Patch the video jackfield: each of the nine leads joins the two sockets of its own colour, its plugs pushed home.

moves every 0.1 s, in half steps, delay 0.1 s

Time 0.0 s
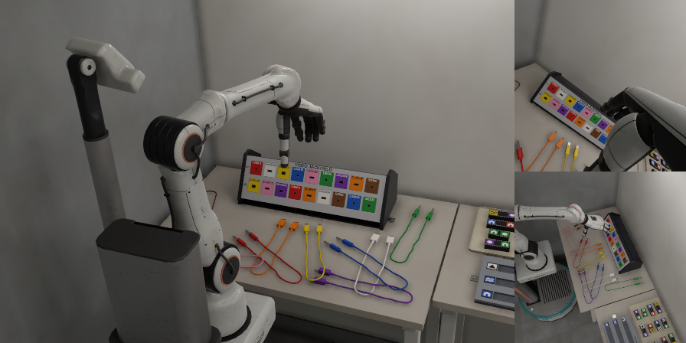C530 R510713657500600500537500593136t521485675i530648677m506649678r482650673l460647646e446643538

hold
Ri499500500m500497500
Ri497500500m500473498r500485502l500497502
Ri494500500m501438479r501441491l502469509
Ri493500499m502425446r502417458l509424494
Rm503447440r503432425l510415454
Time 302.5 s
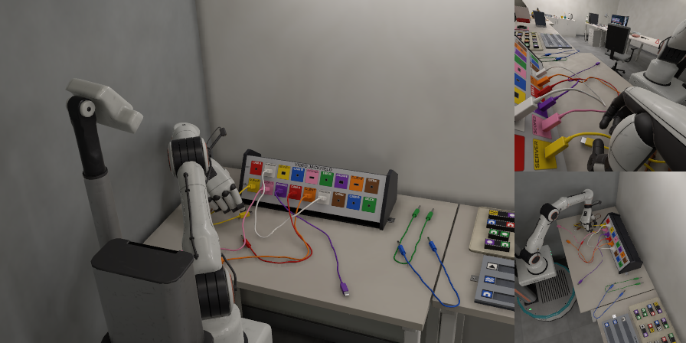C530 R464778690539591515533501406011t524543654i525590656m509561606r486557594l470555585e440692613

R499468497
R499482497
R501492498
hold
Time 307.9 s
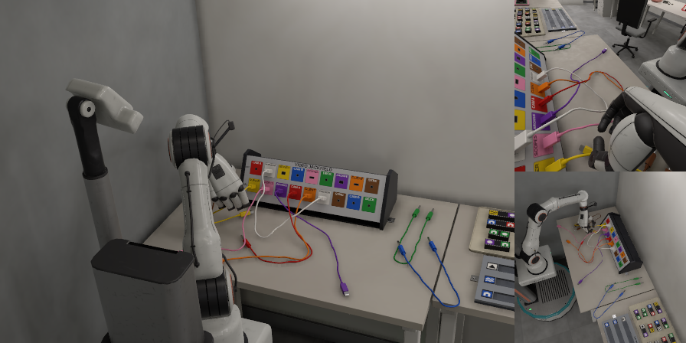C530 R468772685527587540537529412001t524549655i526580657m509562606r486557594l470555585e446674592

R504504495t500504500
R503514497t500501499i500498499m500500499l500500499
R501524498t500503498i501495498m500500497r500501497l500501497
R501530498t500501499i500498499m499500500r500501500l500501500
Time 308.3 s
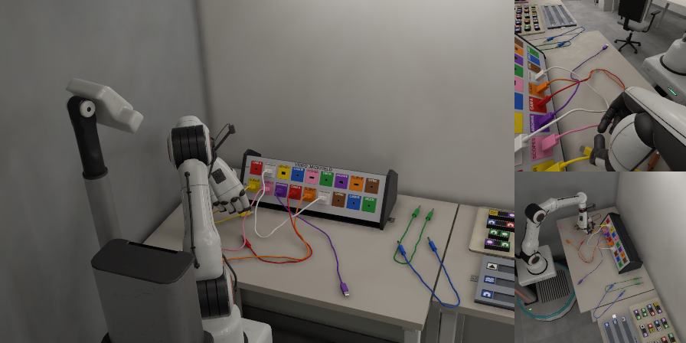C530 R468776684528586543537531412000t525553654i526578656m509562604r486557593l470555584e446673590

R501536498t501504498i501496498m500500498r500500498l501500499
R501538496t500500501i500502501m500500502r500500502l501500502
R501536498
R500530500l500500501
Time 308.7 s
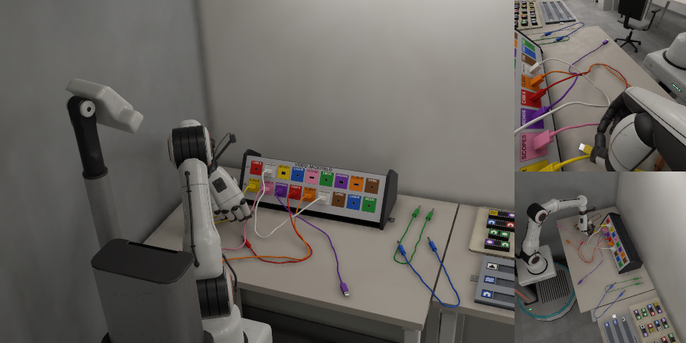C530 R468784684528586542537531412000t525555654i527578656m509562605r486557593l470556585e445675593

R499522502
R498512506i499501500
R496504511
R497500516
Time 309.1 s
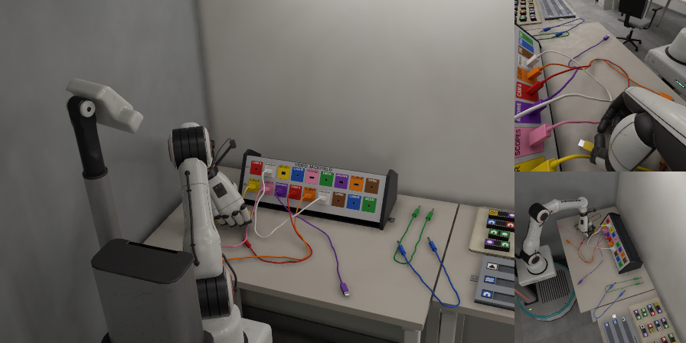C530 R468788686528586542537531412000t525554655i526579656m509562605r486557594l470556585e445677596

R496500518t499500500
R496502518
R497500514
R497498508
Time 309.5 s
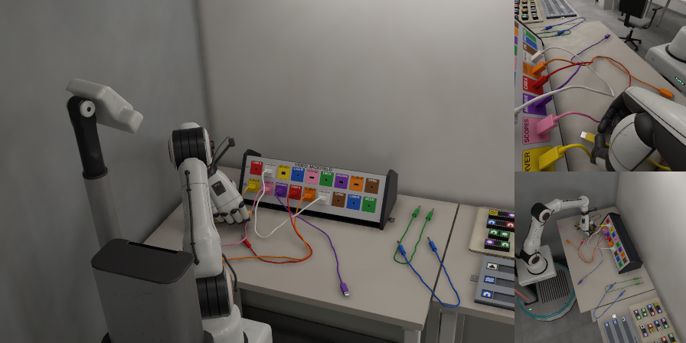C530 R467788690528586542537531412000t524554654i526579656m509562606r486557594l470556585e444679599

R499500504t500500501
hold
hold
hold
R502498501t500497500i500503500
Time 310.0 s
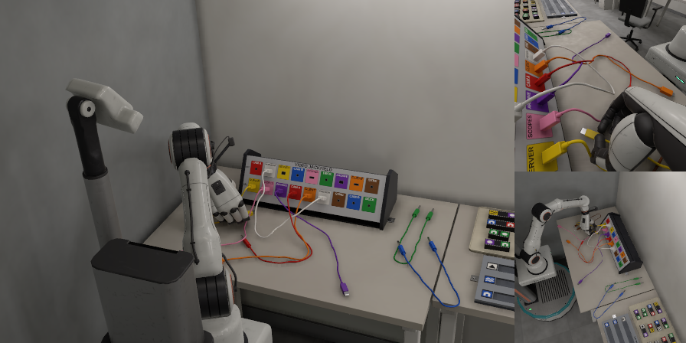C530 R466788691527586542537531412000t524554655i526579656m509562606r486557594l470556585e444679600

R504498501498502499500t500490499i499508500
R505500504494504498500t500485499i499511500
R506500506494506498500t500486499
R508500507494506498500t500490500i499505500
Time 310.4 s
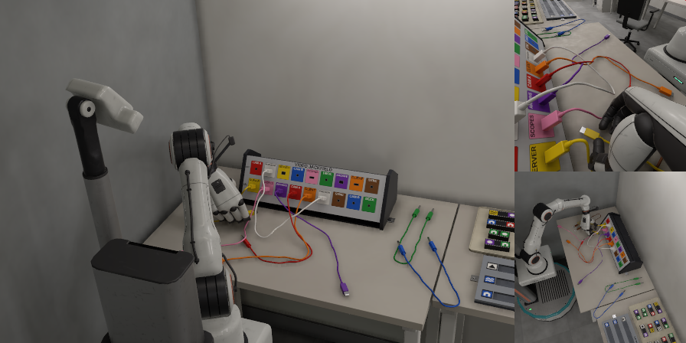C530 R467789692529587539535529411011t524543654i525588656m509562606r486557594l470556585e444681602

R509500505495504496500i499503500
R505500504497504497500t500499500
R504500501498502499500t500501500i500499500
R503500499496500499500t500502500i500499500
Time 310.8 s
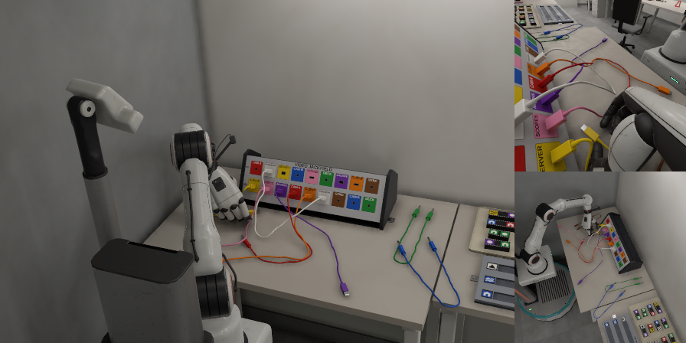C530 R468789693532588536533525409019t524536654i524592656m509562606r486557594l470556585e444684606

R501502498492500497500t500503500
R500504500486500497500t501503501
R500506500481500500500t500503501
R502506501476498507500t500503501
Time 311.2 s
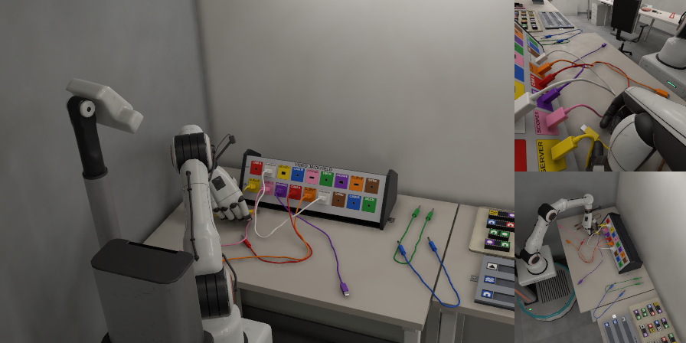C530 R468790693533590528533517407015t525540655i524591656m509562605r486557594l470556585e443687609

R504504499475498512500t500502500
R504504499478498515500
R503502499481498517500
R503500499487500512500
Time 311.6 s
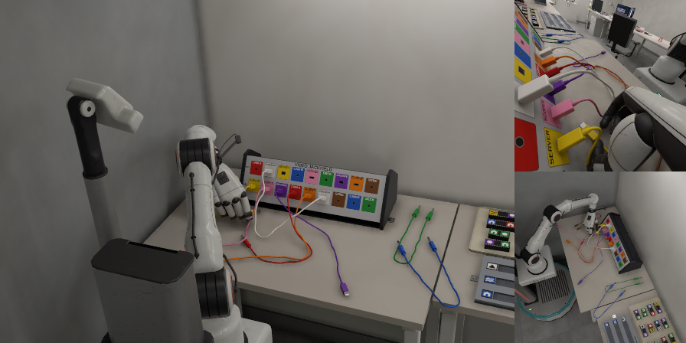C530 R468791692522597511534503406012t525543655i524591656m509562605r486557594l470556585e446696617

R503500499493500508500
R501500498
R501498498499500502500
hold
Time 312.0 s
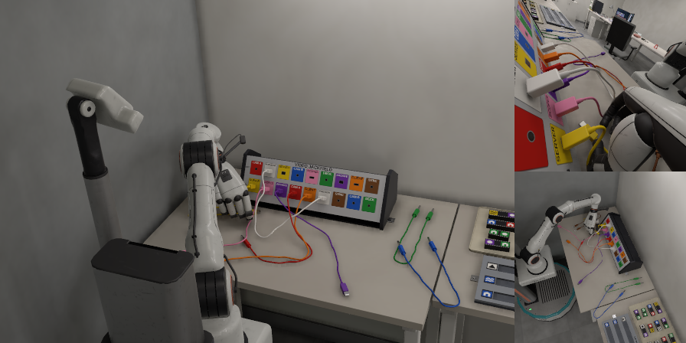C530 R468791692518598508534501406012t525543655i524592656m509562605r486557594l470556585e446698619

Rt500499500
R501498498
R501488498
R503478499501504498500
R506474502500518494500
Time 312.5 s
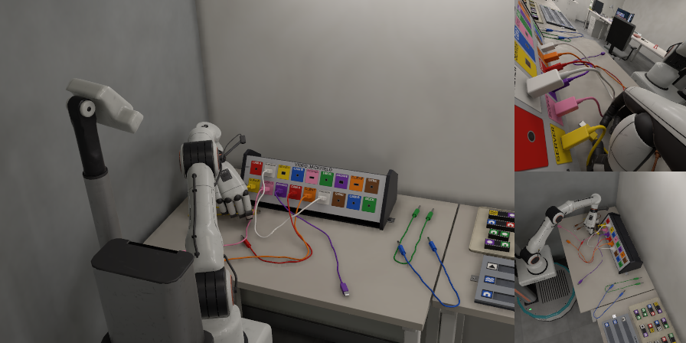C530 R468790692518598507534501406013t524542655i524592656m509562605r486557594l470556585e446698618

R508480507501534492500
R513492511502548488500
R515504512501554485500
R510516508501538490500
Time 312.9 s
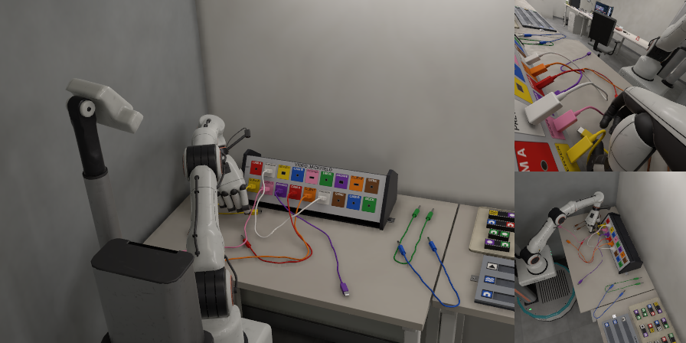C530 R470786694527596502506500400013t524542655i524592656m509562605r486557594l470556585e449708626

R507524505502518494500
R509528499t502494502
R510530497t502491503
Rt502488504
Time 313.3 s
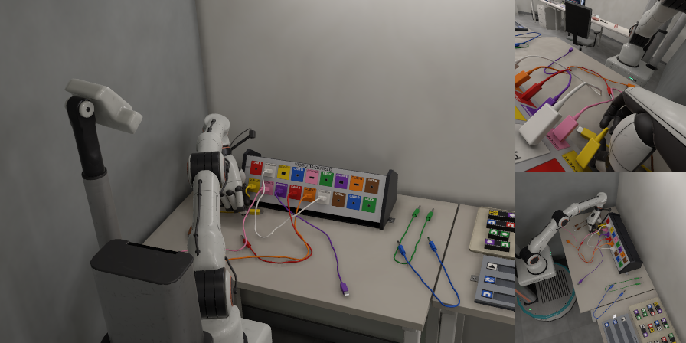C530 R470788695531595501494504400005t523550652i524592656m509562605r486557594l470556585e450710626

Rt502485504
Rt502483505
Rt502481506
Rt502479506
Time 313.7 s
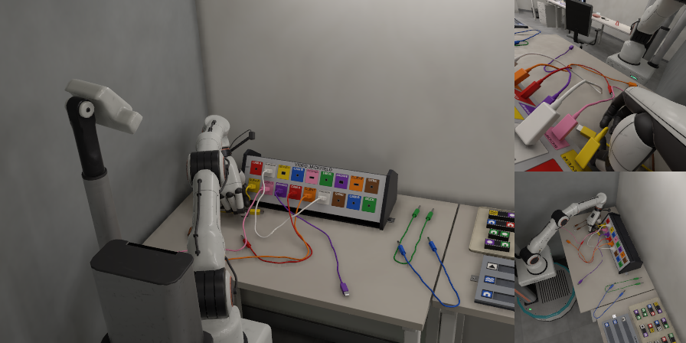C530 R470789695531595503494505400004t524552651i524592656m509562605r486557594l470556585e449709626

R513510498t502477506
R513502498t503475506
R515488501t503473507
R514478503t503473506
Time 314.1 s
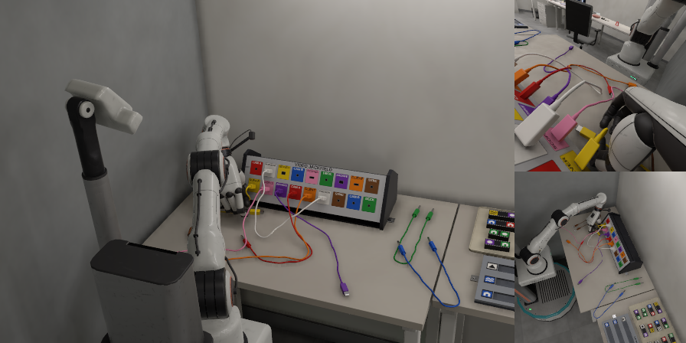C530 R470788695531595502494504400006t524549652i524592656m509562606r486557594l470556585e450709626

R512480502t503474505
R511490500t504476503
R511498498t504478503
Rt504480503
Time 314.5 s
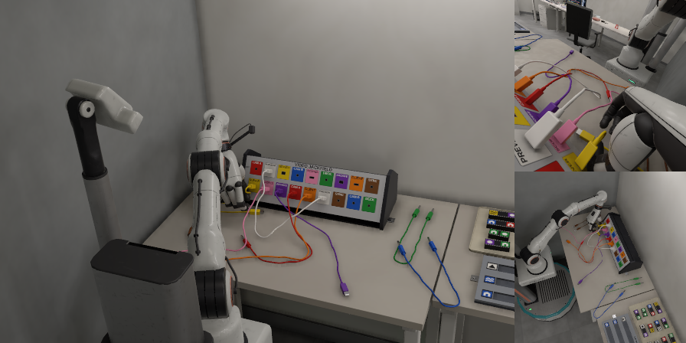C530 R470783695530595501494503400014t524541655i524592656m509562605r486557594l470556585e450709626

Rt505483502
Rt505486502
Rt505488501
Rt505490500
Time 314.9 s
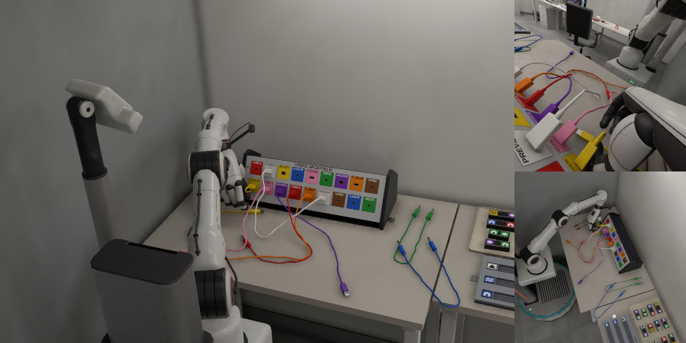C530 R470783696531595502495503400015t524540655i524592656m509562605r486557594l470556585e449709626

Rt505491499
hold
hold
Rt505490501
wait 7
